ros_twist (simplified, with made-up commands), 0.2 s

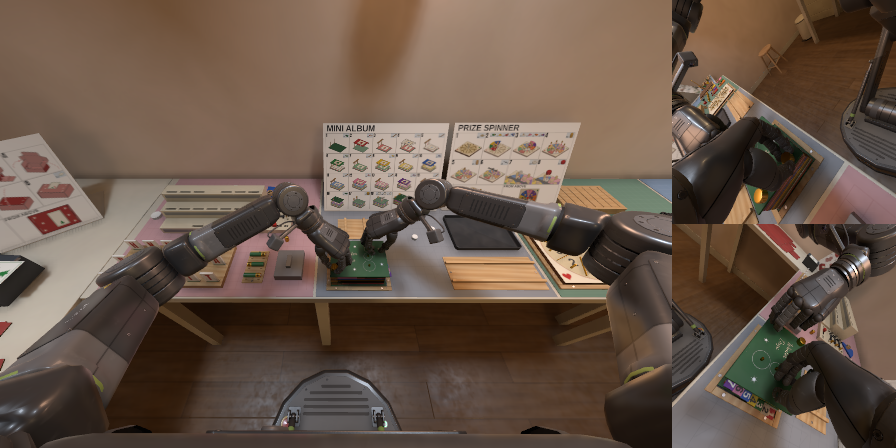R 456 -117 75, 0 0 -100, 0 100 0, 8, tips 16 35 124, 24 59 125, 6 59 125, -10 40 66, -22 39 59. L 403 9 76, 1 -1 -100, 38 92 0, 7, tips 18 -38 123, 25 -62 126, 4 -59 124, -9 -41 57, -21 -40 52. Base. Head 0 47. Camera 87 -2 603, 66 0 -75, 0 -100 0

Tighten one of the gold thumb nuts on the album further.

right_twist: {linear: {x: 0.000, y: -0.002, z: 0.000}, angular: {x: 0.00, y: 0.00, z: 0.00}}
right_gripper: {position: 0.011}
right_thumb: {thumb_x: 0.000, thumb_y: 0.000, thumb_z: 0.000}
right_index: {index_x: 0.000, index_y: 0.000, index_z: 0.000}
right_middle: {middle_x: 0.000, middle_y: 0.000, middle_z: 0.000}
right_ring: {ring_x: 0.000, ring_y: 0.000, ring_z: 0.000}
right_little: {little_x: 0.000, little_y: 0.000, little_z: 0.000}
left_twist: {linear: {x: 0.001, y: 0.003, z: 0.000}, angular: {x: -0.04, y: -0.01, z: -0.59}}
left_gripper: {position: 0.000}
left_thumb: {thumb_x: -0.008, thumb_y: 0.005, thumb_z: 0.005}
left_index: {index_x: 0.000, index_y: 0.000, index_z: 0.000}
left_middle: {middle_x: 0.002, middle_y: -0.006, middle_z: 0.006}
left_ring: {ring_x: -0.005, ring_y: -0.003, ring_z: -0.003}
left_little: {little_x: 0.000, little_y: 0.000, little_z: 0.000}
cmd_vel: {linear: {x: 0.000, y: 0.000}, angular: {z: 0.00}}
head: {pan: 0.00, tilt: 0.00}
